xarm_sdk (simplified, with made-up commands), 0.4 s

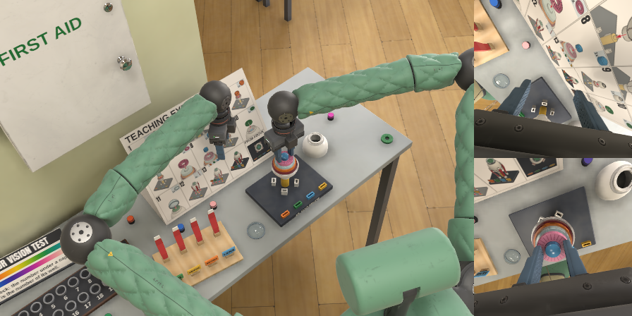R 675 -45 171, 1 0 -100, 17 -99 0, 34. L 765 115 202, 0 0 -100, 86 -50 0, 71. Base. Camera -231 373 1418, 60 -18 -78, -38 -92 -8
right.set_servo_cartesian([675.1, -45.1, 170.7, 179.7, -0.3, 9.8])
right.set_gripper_position(261)
left.set_servo_cartesian([765.0, 115.2, 201.5, 179.9, 0.2, 59.9])
left.set_gripper_position(546)
base.move(0.0, 0.0, 0.0)

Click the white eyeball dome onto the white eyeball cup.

right.set_servo_cartesian([674.9, -44.8, 177.0, 179.7, -0.3, 9.9])
left.set_servo_cartesian([765.1, 107.4, 199.9, 179.9, 0.2, 59.8])
base.move(0.0, 0.1, 0.0)
